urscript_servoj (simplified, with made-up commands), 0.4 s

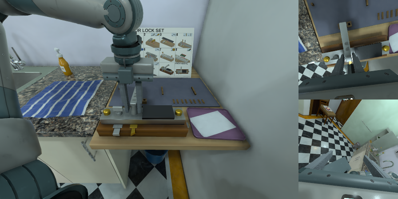R joints 147 -7 0 117 118 -75 36, -145 -2 443, -37 78 -51, 60 61 52, 128. L joints 142 44 -110 133 129 -81 99, 371 191 85, 0 0 -100, 33 -94 0, 30. Torso joints 529. Base. Head 22 39. Camera 132 34 350, 72 30 -63, 38 -92 0
right: servoj([2.5592, -0.1208, 0.0056, 2.0359, 2.0656, -1.3118, 0.6217])
right: rq_move(0)
left: servoj([2.4742, 0.7653, -1.9157, 2.3264, 2.2514, -1.4052, 1.7225])
left: rq_move(194)
set_torso([0.529])
set_base([0.000, 0.000, 0.0000])
set_head([0.3909, 0.6763])

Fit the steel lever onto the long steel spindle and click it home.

right: servoj([2.5592, -0.1207, 0.0054, 2.0379, 2.0652, -1.3108, 0.6232])
left: servoj([2.5008, 0.7625, -1.8904, 2.2824, 2.2977, -1.4507, 1.6990])
set_base([0.000, 0.000, 0.0001])
